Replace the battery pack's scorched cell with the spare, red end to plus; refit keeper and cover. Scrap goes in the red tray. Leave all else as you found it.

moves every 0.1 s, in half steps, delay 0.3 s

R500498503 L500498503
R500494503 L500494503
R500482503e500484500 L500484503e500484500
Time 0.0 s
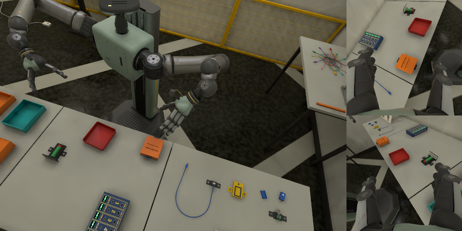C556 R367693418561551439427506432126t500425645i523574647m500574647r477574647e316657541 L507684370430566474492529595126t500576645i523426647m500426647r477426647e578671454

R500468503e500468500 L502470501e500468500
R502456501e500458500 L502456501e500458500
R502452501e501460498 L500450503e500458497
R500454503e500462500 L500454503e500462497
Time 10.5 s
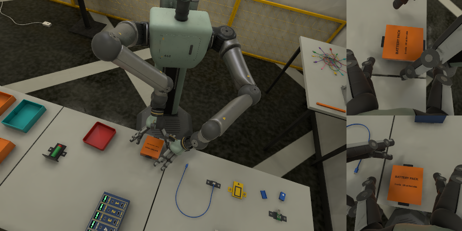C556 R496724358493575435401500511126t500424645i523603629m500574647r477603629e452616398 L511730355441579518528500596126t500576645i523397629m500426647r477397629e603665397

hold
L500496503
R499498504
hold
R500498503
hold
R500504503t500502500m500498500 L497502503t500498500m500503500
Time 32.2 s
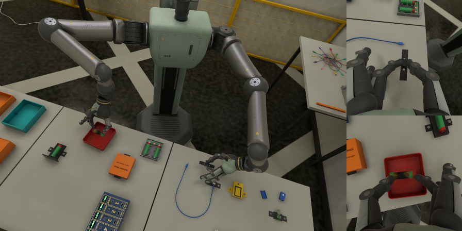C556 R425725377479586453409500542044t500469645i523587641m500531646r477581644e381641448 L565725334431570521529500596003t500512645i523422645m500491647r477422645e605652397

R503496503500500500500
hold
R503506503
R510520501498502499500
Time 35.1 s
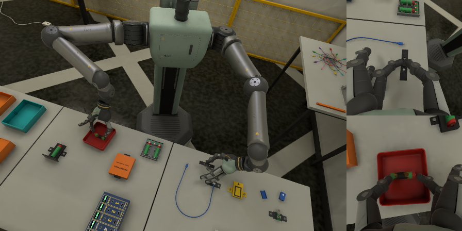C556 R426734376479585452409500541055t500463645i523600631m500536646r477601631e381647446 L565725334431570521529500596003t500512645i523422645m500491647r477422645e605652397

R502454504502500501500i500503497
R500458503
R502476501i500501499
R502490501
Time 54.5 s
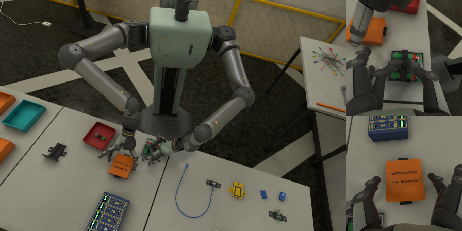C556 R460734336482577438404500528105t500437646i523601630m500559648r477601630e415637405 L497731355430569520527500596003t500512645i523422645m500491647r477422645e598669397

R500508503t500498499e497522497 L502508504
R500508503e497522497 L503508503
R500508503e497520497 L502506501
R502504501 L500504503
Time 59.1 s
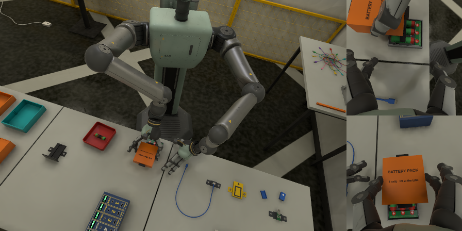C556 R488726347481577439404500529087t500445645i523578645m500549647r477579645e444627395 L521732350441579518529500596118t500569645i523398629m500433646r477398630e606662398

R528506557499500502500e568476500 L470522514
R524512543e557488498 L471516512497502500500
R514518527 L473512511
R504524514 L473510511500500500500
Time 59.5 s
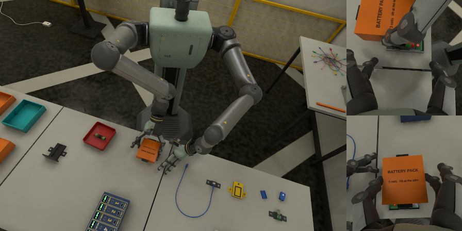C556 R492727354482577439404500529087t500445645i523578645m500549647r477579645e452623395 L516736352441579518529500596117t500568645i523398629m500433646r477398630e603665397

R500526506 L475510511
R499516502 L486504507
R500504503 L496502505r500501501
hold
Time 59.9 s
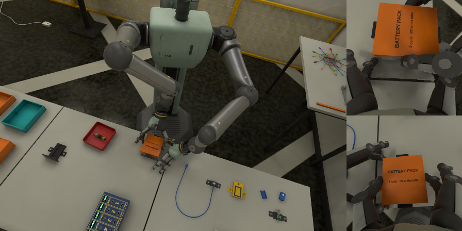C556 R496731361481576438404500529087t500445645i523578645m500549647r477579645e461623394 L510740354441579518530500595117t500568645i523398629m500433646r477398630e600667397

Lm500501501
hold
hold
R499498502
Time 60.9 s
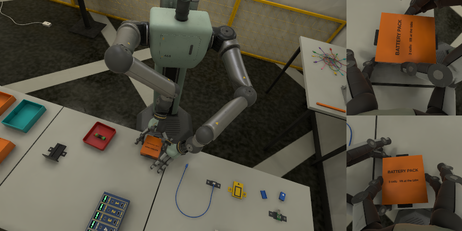C556 R495733361481576438404500529087t500445645i523578645m500549647r477579645e461625394 L508740354441579518530500596118t500569645i523398629m500433646r477399631e599667397

R502506504500500497500 Lr500496495
R502508504 Lm500499500r500495494
R500508503 Lr500496494
R500510503 Lt500498500r500496494
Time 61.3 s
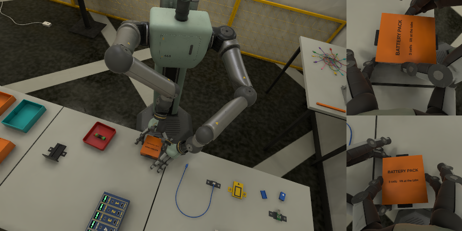C556 R495734361481576438404500529087t500445645i523578645m500549647r477579645e461625393 L508740354441579518529501596117t500569645i523398629m500434647r477401632e599667397

R500510503 Lr500496494
R500514503 Lr500495493
R500518503 Lr500495493
R499522502 Lr500494492
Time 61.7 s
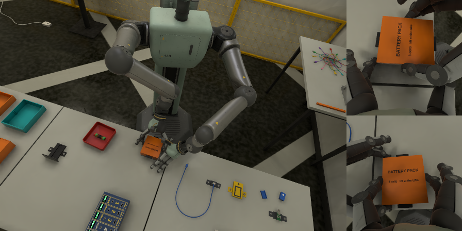C556 R496735361482576438404501529087t500445645i523578645m500550647r477579645e462626393 L508740354441579518530500595117t500568645i523398629m500433646r477399630e599667397

R499526502 Lr500497497
R497530503 Lm500501500r500499499
R499532504 Lr500501500
R499536504
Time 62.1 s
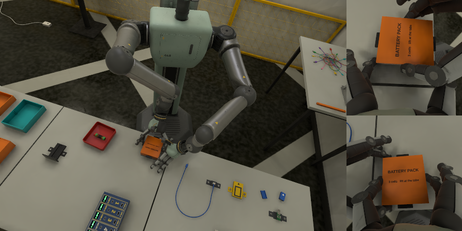C556 R496736361482576437404501529087t500446645i523578645m500550646r477579645e462627393 L508740355441579518530500595117t500567645i523398629m500433646r477397629e598667397

R498500499500500500500 L498500499t500500501r500502502
R499500502503500500500 Lt500501500r500503502
hold
Lr500499499
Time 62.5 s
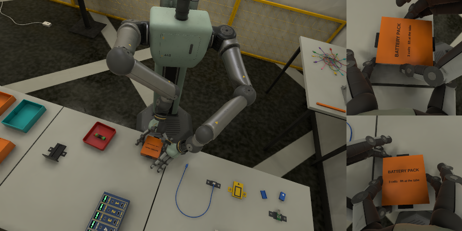C556 R496736361482575436404501529087t500446645i523578645m500551646r477579645e462628392 L508740355441579518530500596116t500567645i523398629m500433646r477400631e598667397

Lr500495495
Lr500496496
R499504502 Lt500499500m500501500r500496496
R497504503503500500500t500539494m500443483r500499500 Lt500496500m500505500r500499499
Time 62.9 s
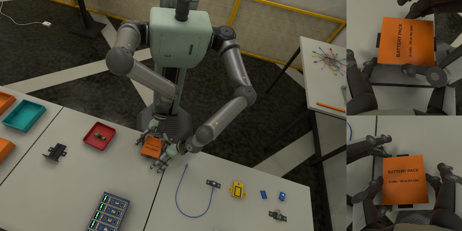C556 R496735361482576437404501529087t500446645i523578645m500550646r477579645e462627393 L508740354441579518529501596117t500568645i523398629m500434646r477400631e599668397

Rt500537495m500446485 Lt500493500m500508500r500500501
Rt500535496m500448487 Lt500490500m500511500
Rt500534496m500449487 Lt500489500m500512500
Rm500450488 Lt500491500m500507500
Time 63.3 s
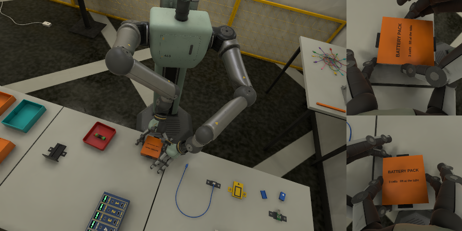C556 R496735361482576438404500529087t500446645i523578645m500550646r477578645e462627393 L508740354441579518530500596112t500566645i523398629m500436646r477396628e598667397

Rt500533497m500451489 Lt500504500m500507501
L500502500t500492502i500502502m500520501r500502502
Rm500452489 Lt500480503i500506505m500537498r500505504
Rt500533497 Lt500468501m500547493r500506505
Li500506505r500506505
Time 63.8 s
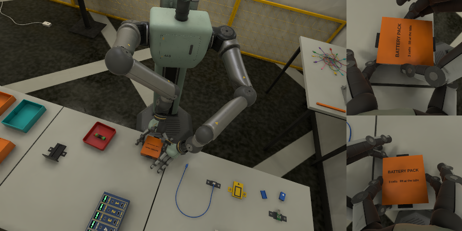C556 R496735361482576438404501529087t500446645i523578645m500550646r477578645e461627393 L508740354441579518530500595102t500563645i523398629m500443646r477397629e599667397

R499500504 Lt500466499i500506505m500548491r500506505
R499496504 Lt500466499i500507505r500506505
R499492502 Li500507505r500506505
R500488503 Lt500467499i500506504r500507505
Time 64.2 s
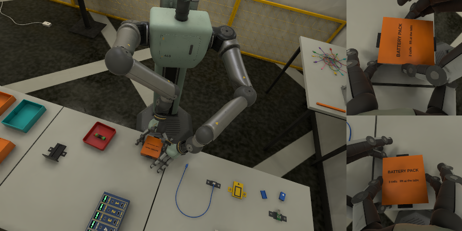C556 R496735361482576438404501529087t500445645i523578645m500550646r477578645e461627393 L508740354441579518530501595097t500561645i523404634m500446646r477401632e599667397

R500488503 Li500507504r500508506
hold
hold
Rt500532497m500453490 L500498503500500500500i500504502r500507505
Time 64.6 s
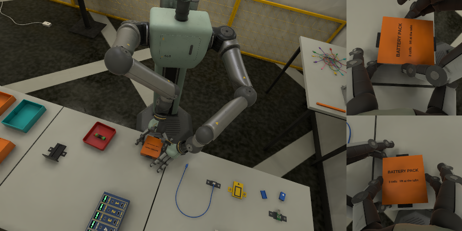C556 R496735361481577438404500529087t500445645i523578645m500550646r477578645e461626393 L507740354441579518530501595097t500561645i523411640m500446646r477403634e599667397

Li500504502
Li500504502r500507504
hold
Li500503501r500506504
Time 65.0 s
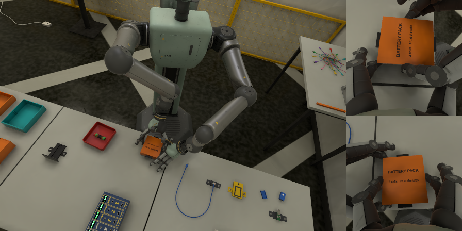C556 R496734361481576438404500529087t500445645i523578645m500550646r477578645e461625393 L507739354441579517530501595097t500561645i523417643m500446646r477407637e599667397

L500498503500500500500r500507504
hold
hold
Li500501500r500507504
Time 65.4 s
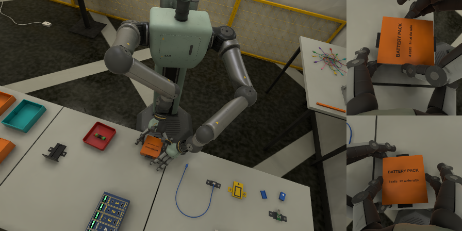C556 R496734361481576438404500529087t500445645i523578645m500550646r477578645e461625393 L507739354441579517530502595097t500561645i523421645m500446646r477409638e599667397

L500498503500500500500
hold
hold
hold
R499502504t500525499m500464495 Lt500475501m500537496r500504502
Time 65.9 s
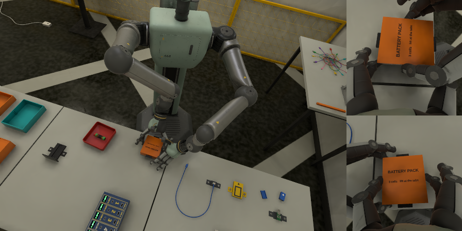C556 R496734361482576438404500529087t500445645i523578645m500550646r477578645e461625393 L507739354441579517530502595097t500561645i523423645m500446646r477414641e600667397

R499504504t500508500m500487500 Lt500492501m500513501r500501501
Rt500499500m500500501 Lt500501500m500499500r500499500
R500502503m500501500 Lr500501500
Rt500499500 Lm500499500r500500499
R499498502500500500500m500500499 L503498500t500501500r500499499
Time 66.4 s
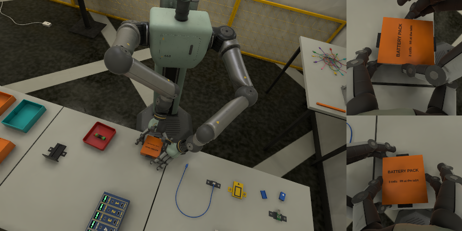C556 R496734361482576438404501529088t500445645i523578645m500551646r477578645e461626393 L507739354441579516530503595098t500561645i523423645m500446646r477413641e600667397

R499492502t500497501i500502499m500502500r500502499 L517500499504500498500t500502500i500498499m500497500r500499500
R500486503t500492501i500509496m500509500r500509495 L534502494505498497500t500506500i500491496m500491500r500497498
R500474503t500486500i500513493m500513500r500516491 L543492492t500509500i500484491m500487500r500494496
R499460502t500486499i500517490m500513500r500517490 L547478490503500500500t500507500m500490500r500492494
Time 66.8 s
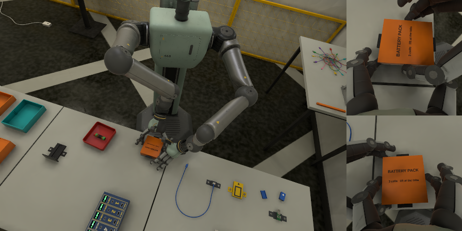C556 R496735361482576438404501529092t500443645i523578645m500553646r477578645e461626393 L508739354441579517530502595102t500564645i523423645m500443646r477413640e600667397

R492450501t500492499i500515490e489454519 L553456487503500503500t500503500i500487491m500496500r500487490
R480450502497500500500t500498500i500512491r500509493e491442526 L557440485503498505500t500499500i500491493r500491493
R459458499496500502500t500501500i500508494r500507494e472456524 L560430485504496511500i500493495
R437470497493500502500t500502500r500506495e450476518 L557428485506496515500t500498500
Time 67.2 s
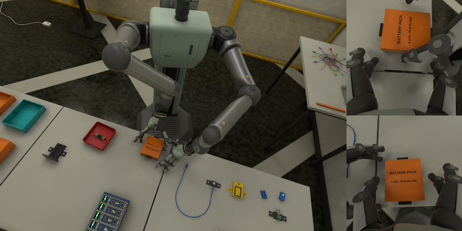C556 R495729361482576438404501529115t500431645i523589639m500564646r477591638e459622395 L516737352441579518529500596122t500571645i523410638m500432646r477407637e604665398

R421476494490500502500 L553430484506498515500i500497498r500499499
R411478493489500504500 L547436485504498514500i500497498
R413480495489502504500e415506520 L536450491504498511500i500497498
R420480495490502502500 L525466495504498508500
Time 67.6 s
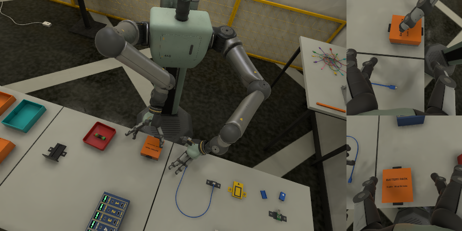C556 R487720360481574436404501529121t500429645i523602630m500568646r477601630e453612400 L529722348435574519527500596121t500570645i523401632m500432646r477398630e613659400

R440484497493500502500 L511482499
R460488498495500503500
R480494499 L500500503
hold
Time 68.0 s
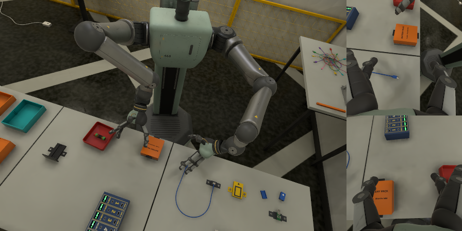C556 R469716358480569430404501529120t500430645i523602629m500568646r477603629e435612405 L537711346428567519525499597120t500569645i523397629m500432646r477398629e618655402

R502498501
hold
hold
hold
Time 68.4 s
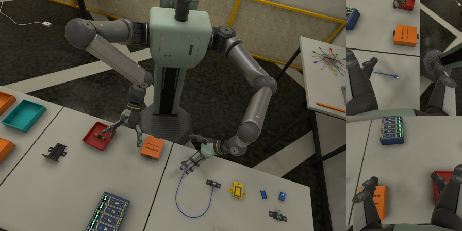C556 R463715357479567429404501529120t500430645i523602629m500568646r477603629e429612407 L538711345428567520526499597120t500569645i523397629m500432646r477397629e618655402

hold
hold
hold
hold
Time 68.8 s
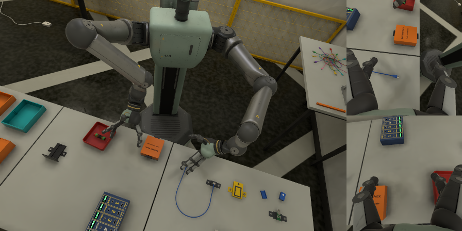C556 R463715357479567429404501529120t500430645i523602629m500568646r477603629e429612407 L538711346428567520526499597120t500569645i523397629m500432646r477397629e618655402

hold
hold
hold
hold
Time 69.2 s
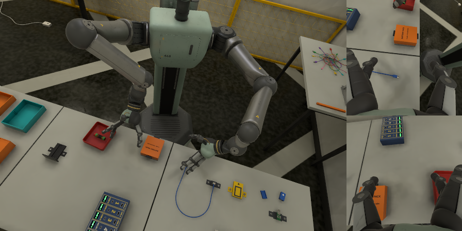C556 R463715357479567429404501529120t500430645i523602629m500568646r477603629e429612407 L538711345428567520526499597120t500569645i523397629m500432646r477397629e618655402

done
